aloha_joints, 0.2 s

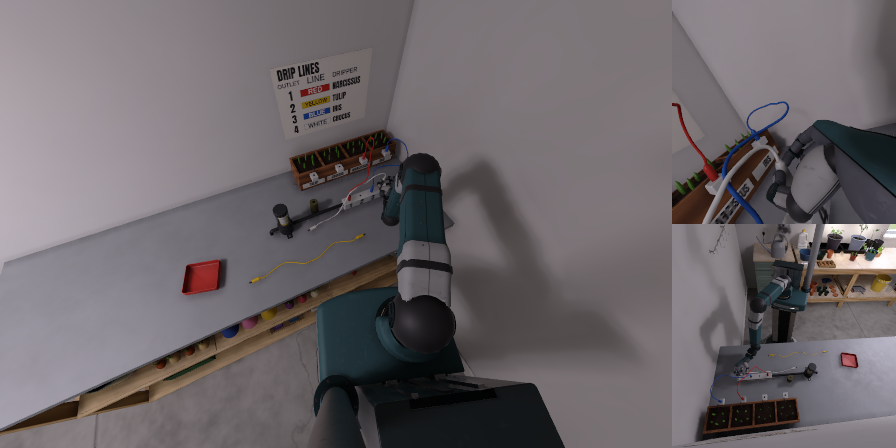R joints 14 77 94 -71 76, 713 -131 951, 88 38 -28, 41 -91 8, 3, tips 19 34 107, 19 58 107, 7 45 63. Torso joints 806. Base. Camera 8 166 1742, 52 -5 -85, -10 -99 0
[0.253, 1.342, 1.636, -1.236, 1.332, 0.03, 0.019, 0.034, 0.107, 0.019, 0.058, 0.107, 0.007, 0.045, 0.063, 0.806, 0.000, 0.000, 0.000]

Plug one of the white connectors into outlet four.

[0.254, 1.366, 1.615, -1.214, 1.312, 0.00, 0.020, 0.039, 0.104, 0.020, 0.053, 0.105, 0.007, 0.045, 0.062, 0.806, 0.000, 0.000, 0.000]
